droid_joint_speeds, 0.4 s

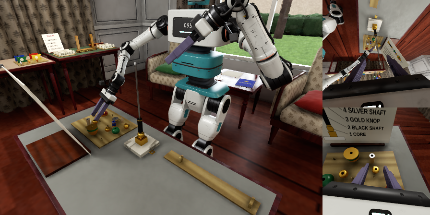R joints 37 54 -71 94 12 -50 -101, 557 -351 47, 65 -15 -74, -21 -98 1, 55. L joints 53 44 -14 116 95 -98 -13, 444 150 451, 25 -68 -69, 94 34 0, 80. Torso joints 362. Camera 966 573 604, -64 -60 -48, -68 73 -1

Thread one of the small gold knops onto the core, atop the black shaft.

[-0.01, -0.02, 0.00, -0.04, -0.02, 0.02, 0.01, 0.57, 0.00, 0.00, 0.00, 0.00, 0.00, 0.00, 0.00, 0.38, 0.000]
